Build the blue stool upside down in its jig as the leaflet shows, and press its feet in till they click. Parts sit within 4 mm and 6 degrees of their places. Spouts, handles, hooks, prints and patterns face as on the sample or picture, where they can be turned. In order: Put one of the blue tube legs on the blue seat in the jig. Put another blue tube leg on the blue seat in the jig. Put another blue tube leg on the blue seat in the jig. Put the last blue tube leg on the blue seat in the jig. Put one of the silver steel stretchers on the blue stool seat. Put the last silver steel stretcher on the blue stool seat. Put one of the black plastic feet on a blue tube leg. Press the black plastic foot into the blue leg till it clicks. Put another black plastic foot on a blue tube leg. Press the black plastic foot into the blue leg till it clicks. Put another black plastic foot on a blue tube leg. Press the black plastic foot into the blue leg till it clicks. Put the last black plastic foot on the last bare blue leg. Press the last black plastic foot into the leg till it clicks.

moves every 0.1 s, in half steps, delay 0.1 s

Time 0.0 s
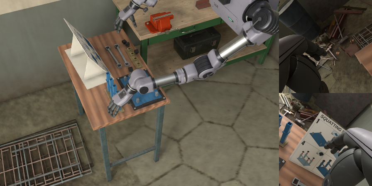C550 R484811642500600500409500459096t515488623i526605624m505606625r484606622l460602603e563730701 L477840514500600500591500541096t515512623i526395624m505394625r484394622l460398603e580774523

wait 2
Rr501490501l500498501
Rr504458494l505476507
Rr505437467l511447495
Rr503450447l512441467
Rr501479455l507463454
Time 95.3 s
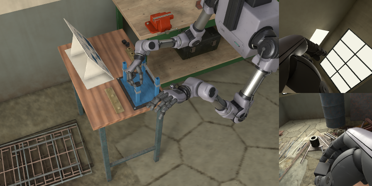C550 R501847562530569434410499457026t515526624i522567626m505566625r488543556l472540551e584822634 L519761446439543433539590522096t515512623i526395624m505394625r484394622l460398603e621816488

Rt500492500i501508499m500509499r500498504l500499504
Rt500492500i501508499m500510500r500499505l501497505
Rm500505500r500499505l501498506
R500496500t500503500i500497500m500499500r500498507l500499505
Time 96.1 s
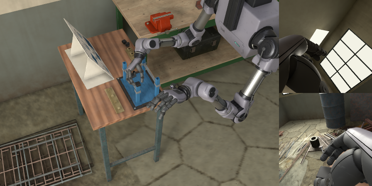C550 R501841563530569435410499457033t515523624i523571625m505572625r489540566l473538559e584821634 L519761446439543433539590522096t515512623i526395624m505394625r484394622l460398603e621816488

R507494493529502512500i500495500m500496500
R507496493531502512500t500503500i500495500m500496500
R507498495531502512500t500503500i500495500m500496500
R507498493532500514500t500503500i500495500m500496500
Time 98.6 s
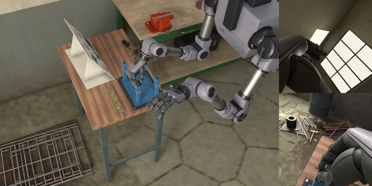C550 R502844561513594470409499460002t514534624i521553625m505548620r488542556l472539551e593824606 L518761446439543433538590522096t515512623i526395624m505394625r484394622l460398603e621816488

R522548505505498493500i500497499l500501499
R514524504503498494500t501504498i500503500m500510504r500500502l500500501
R504496503502498498500t501492500i501514501m500519505r500498506l500499504
R500476500500500500500t500482501i502518501m500523505r500498506l501498507
R500462498t500481501i502518501m500525504r500499506l500498507
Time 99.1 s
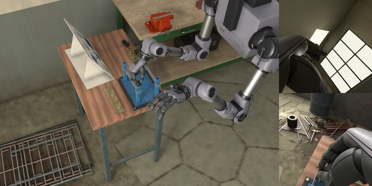C550 R503843562513595471409500459015t515531624i522562625m505560623r488541560l473539554e591824606 L519761446439543433539589522096t515512623i526395624m505394625r484394622l460398603e621816488

R500470498i501513500r500499505
Rr500499504
Rm500502500
hold
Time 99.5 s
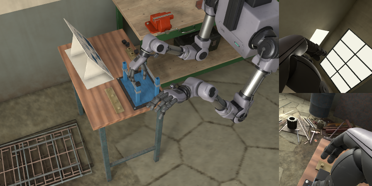C550 R503838562513595470409500459048t515516624i523578626m505579625r489540566l473537560e591824605 L519761446439543433539590522096t515512623i526395624m505394625r484394622l460398603e621816488

R500500502
R503494510500496502500
R503490523502490502500
R505490539501478504500
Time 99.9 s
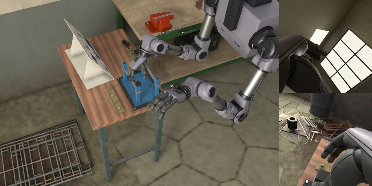C550 R503837563513595471410499457049t515515624i523579626m505579625r489540566l473537560e590824608 L519761446439543433539590522096t515512623i526395624m505394625r484394622l460398603e621816488

R503494551501470506500
R506498559501464506500
R506498561501462506500
R506498559501462508500
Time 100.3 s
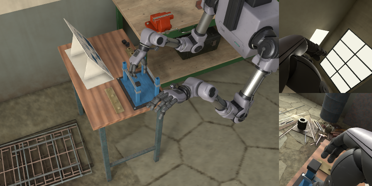C550 R504836574515596475422497438049t515515624i523579626m505579625r489540566l473537560e584822633 L519761446439543433539589522096t515512623i526395624m505394625r484394622l460398603e621816488

R506498557501464508500
R506498557501464506500
R504496557501466506500
R505498553499472504500
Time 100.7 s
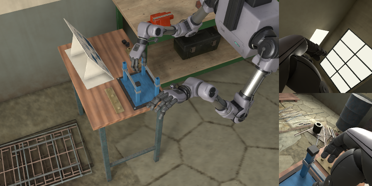C550 R506835586516597481441494419049t515515624i523579626m505579625r489540566l473537560e578811658 L519761446439543433539589522096t515512623i526395624m505394625r484394622l460398603e621816488

R504498543500482502500
R503500525500490502500
R501500508
hold
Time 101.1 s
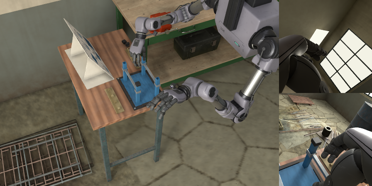C550 R506835594516597483452492413049t515515624i523579626m505579625r489540566l473537560e576803669 L519761446439543433539590522096t515512623i526395624m505394625r484394622l460398603e621816488

hold
hold
B507499494
B520497482
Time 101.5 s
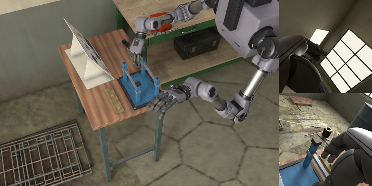C550 R506835595516597483450493413049t515515624i523579626m505579625r489540566l473537560e575803669 L517761447439543434539589522096t515512623i526395624m505394625r484394622l460398603e620816488

B535494468
B548492457
B556491450
B559490448
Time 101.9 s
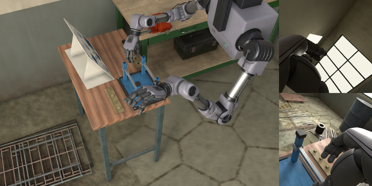C550 R492835604513597481441492419049t515515624i523579626m505579625r489540566l473537560e569803670 L487761456432543441541590517096t515512623i526395624m505394625r484394622l460398603e592816486

B556490451
B547492458
B536494467
B521497480
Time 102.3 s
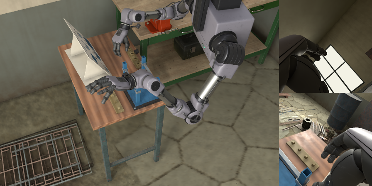C550 R476835617511597479432492428049t515515624i523579626m505579625r489540566l473537560e562803673 L452761471425543450543590512096t515512623i526395624m505394625r484394622l460398603e561816487

hold
hold
hold
R500500500
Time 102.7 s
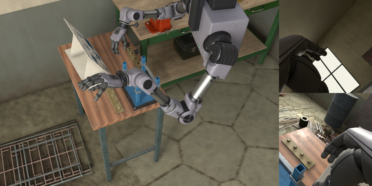C550 R476835618511597479431492428049t515515624i523579626m505579625r489540566l473537560e562803673 L450761472424543451543589511096t515512623i526395624m505394625r484394622l460398603e559816487

hold
hold
R503500508500498500500
R508502519500496500500
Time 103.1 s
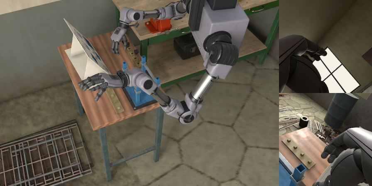C550 R476835619511597479431492428049t515515624i523579626m505579625r489540566l473537560e562802674 L450761472424543451543590511096t515512623i526395624m505394625r484394622l460398603e559816487

R513514536502488502500
R520530547503478504500
R521538553503470506500
R521538553503464506500
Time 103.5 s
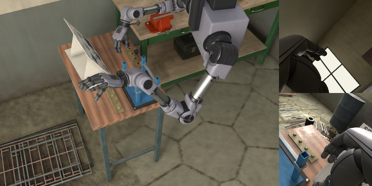C550 R479840628511598483442492419049t515515624i523579626m505579625r489540566l473537560e563793683 L450761472424543451543590511096t515512623i526395624m505394625r484394622l460398603e559816487

R521538555503462506500
R523538554503464506500
R523538554503464506500
R523540556503462506500
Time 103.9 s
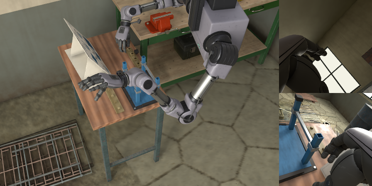C550 R484848640510599488466492406049t515515624i523579626m505579625r489540566l473537560e562788686 L450761472424543451543590511096t515512623i526395624m505394625r484394622l460398603e559816487

R523538556505462507500
R523538554505462507500
R523538554505464507500
R521538555505464507500
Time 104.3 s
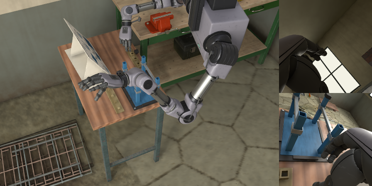C550 R489858653507600493497494400049t515515624i523579626m505579625r489540566l473537560e561789685 L450761472424543451543590511096t515512623i526395624m505394625r484394622l460398603e559816487

R523540558505462507500
R523538554503462506500
R523538554505462505500
R523540556505464507500
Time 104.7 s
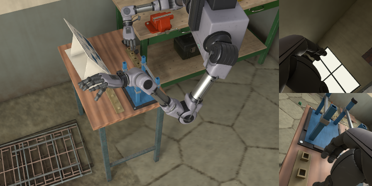C550 R493865664504600497521496402049t515515624i523579626m505579625r489540566l473537560e559793682 L450761472424543451543590511096t515512623i526395624m505394625r484394622l460398603e559816487

R523540556505466507500
R523542554505470505500
R515542538504482503500
R507538521
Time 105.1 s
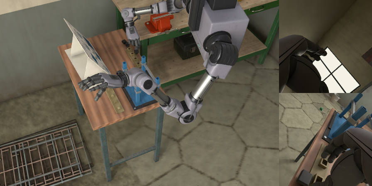C550 R498873674500600499540499408049t515515624i523579626m505579625r489540566l473537560e557797678 L450761472424543451543590511096t515512623i526395624m505394625r484394622l460398603e559816487

R503524506502498500500
hold
hold
R500498502500500500500
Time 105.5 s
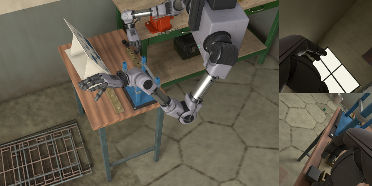C550 R498877675500600500541500409049t515515624i523579626m505579625r489540566l473537560e556798676 L450761472424543451543590511096t515512623i526395624m505394625r484394622l460398603e559816487

hold
R500506500t500503500i500498500m500498500
R500534498500504500500t500506500i499495500m500494500
R503558496500506500500t500509500i499492500m500491500
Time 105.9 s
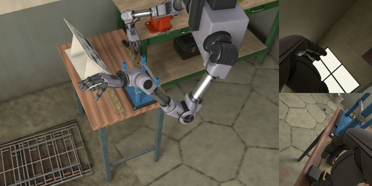C550 R498881675500600500540500408041t515519624i523575626m505575625r489540566l473537560e555800674 L450761472424543451543590511096t515512623i526395624m505394625r484394622l460398603e559816487

R505550495t500510500i499490500m500490500
R502526498t500511500i499489500m500490500
R500510502t500510500i499489500m500492500
Rt500499500i500498500m500499500
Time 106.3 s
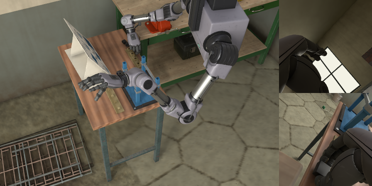C550 R498886675500600500539500408023t515527625i522566626m505566626r489540566l473537560e552803670 L450761472424543451543590511096t515512623i526395624m505394625r484394622l460398603e559816487

Rt501512496i500494498m500494497r500500499l500501499
Rt503525491i499489496m500489495r500500497l500500497
Rt504534486i499484494m500485493
Rr500500497l500500497
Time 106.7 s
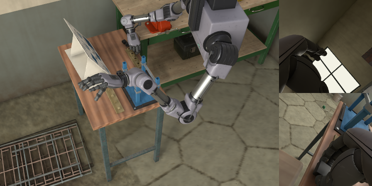C550 R498886675500600500539500408021t515529624i522565626m505565625r489540564l473537557e552803670 L450761472424543451543590511096t515512623i526395624m505394625r484394622l460398603e559816487

Rt504533486i499482494m500484493r500500497
Rr500500497l500500498
R500496500r500500497l500500498
R500478500
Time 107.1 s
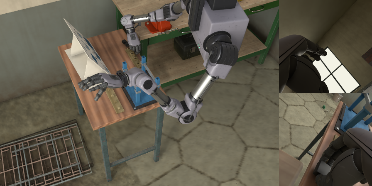C550 R498886675500600500539500408021t515529624i522565626m505565625r489540560l473538555e552803670 L450761472424543451543590511096t515512623i526395624m505394625r484394622l460398603e559816487

R500456500m500483493r500501497l500501498
R501434494
R504420484
R506418471r500501499l500501498
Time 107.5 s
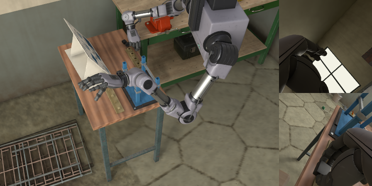C550 R499873673500600501539501408021t515529624i522565626m505565625r488541557l473538553e559796679 L450761472424543451543590511096t515512623i526395624m505394625r484394622l460398603e559816487

R510426459
R512432443
R515440435498498500500r500501499l500501499
R517446422
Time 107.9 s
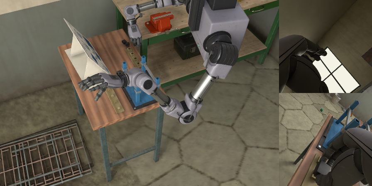C550 R501859662500600501539501408021t515529624i522565626m505565625r488542556l472540551e564784689 L450761472424543451543590511096t515512623i526395624m505394625r484394622l460398603e559816487

R518450410
R521452402
R521450400498498500500
R521450402
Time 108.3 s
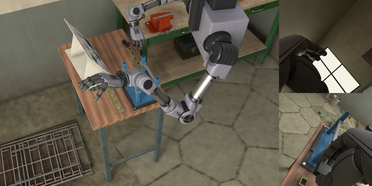C550 R506848643500600500540500409021t515529624i522565626m505565625r488542556l472540550e566781691 L450761472424543451543590511096t515512623i526395624m505394625r484394622l460398603e559816487

R519452402
R517460418
R513470433
R508490457
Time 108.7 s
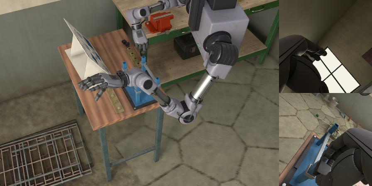C550 R510839624500600500541500409021t515529624i522565626m505565625r488542556l472540550e567791684 L450761472424543451543590511096t515512623i526395624m505394625r484394622l460398603e559816487

R505508474
R504510488
hold
hold
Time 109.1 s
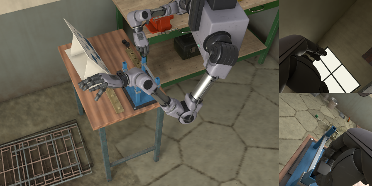C550 R510841621500600500541500409021t515529624i522565626m505565625r488542556l472540550e568798679 L450761472424543451543590511096t515512623i526395624m505394625r484394622l460398603e559816487

R498512500
R498524498
R501526496
R500520498
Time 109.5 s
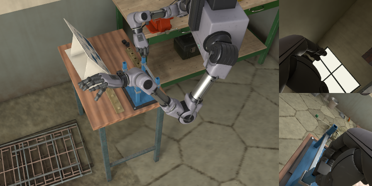C550 R510845621500600500541499409021t515529624i522565626m505565625r488542556l472540550e570801675 L450761472424543451543590511096t515512623i526395624m505394625r484394622l460398603e559816487

R500516502
R500514500
R500508500
hold
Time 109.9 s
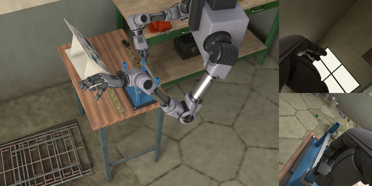C550 R510847621500600500541499409021t515529624i522565626m505565625r488542556l472540550e571803673 L450761472424543451543590511096t515512623i526395624m505394625r484394622l460398603e559816487

hold
Rt502517495i499491497m500491497
Rt500501500i500500501m500499500
R500502500t500499500i500501500m500501500
hold
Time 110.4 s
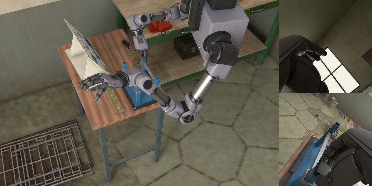C550 R510847621500600500541500409025t515527624i522566626m505566626r488542556l472540550e571803673 L450761472424543451543590511096t515512623i526395624m505394625r484394622l460398603e559816487

Ri500501500m500501500
Rt500500499i500501500m500501500
Rt500496500i500505500m500505500
Rt500492500i501507499m500509499r500498505l500499504
Rt500491500i501508499r500499505l501497505
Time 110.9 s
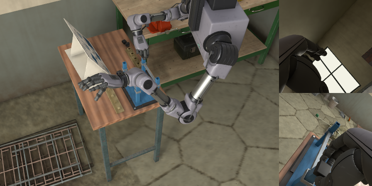C550 R510847621500600500541500409033t515523624i523571626m505572625r488542557l472540551e571804673 L450761472424543451543590511096t515512623i526395624m505394625r484394622l460398603e559816487

Rt500494500m500504500r500500506l501498506
Rt500498500i500502500r500499506l500499505
hold
Rr500499503l500500502
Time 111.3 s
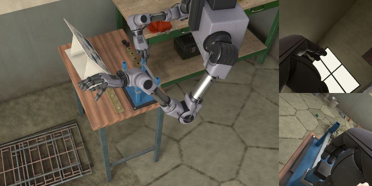C550 R510847621500600500541500409043t515518624i523576625m505576625r489540565l473538558e571804673 L450761472424543451543590511096t515512623i526395624m505394625r484394622l460398603e559816487

hold
Rl500500501
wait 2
R500480500t500503500i500497500m500497500
R500464500t500505500i500495500m500495500
R498468502m500495500
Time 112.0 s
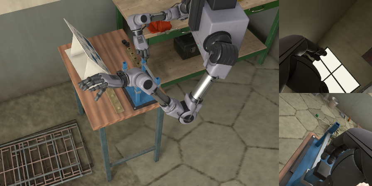C550 R510843621500600500541500409038t515520624i523573625m505573625r489540566l473538560e569800676 L450761472424543451543590511096t515512623i526395624m505394625r484394622l460398603e559816487

R500486500t500504500i500496500m500495500
R502496502t500503500i500496500m500495500
R501498508t500503500i500496500m500495500
Rt500503500i500496500m500495500
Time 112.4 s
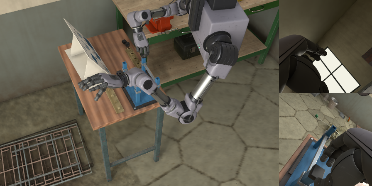C550 R510841621500600500541500409029t515524624i522569625m505567625r489540566l473538560e568797679 L450761472424543451543590511096t515512623i526395624m505394625r484394622l460398603e559816487

Rt500504500i500496500m500495500
Rt500504500i500496500m500495500
Rt500504500i500495500m500495500
Rt500504500i500495500m500495500
